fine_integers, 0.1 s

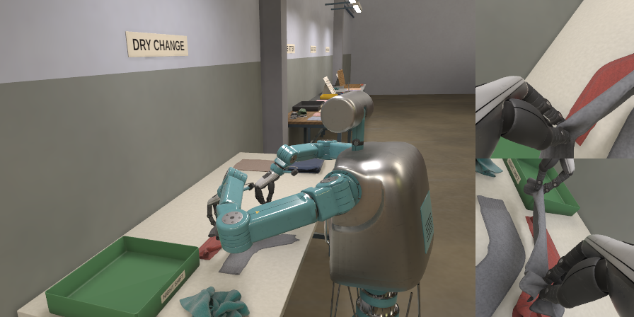R 477 -37 949, 1 0 -100, 71 71 0, 0, tips 16 38 125, 22 51 126, 5 49 126. L 530 213 950, 0 0 -100, -99 12 0, 0, tips 15 -36 126, 21 -52 126, 2 -50 126. Base. Camera -254 1207 1539, 55 -79 -26, -83 -56 -5
47667,-3713,94912,11961,28982,16,0,1569,3765,12548,2228,5088,12570,533,4895,12638,52988,21294,94969,20786,-23512,-53,0,1538,-3632,12572,2127,-5151,12601,160,-4951,12564,0,0,0

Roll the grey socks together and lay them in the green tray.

48598,-4083,93612,11956,28974,14,0,1836,7123,10974,1858,3191,11585,492,3739,12001,53936,21240,93669,20785,-23522,-53,0,1891,-7127,10992,1860,-2948,11473,464,-3866,11949,18,-13,0
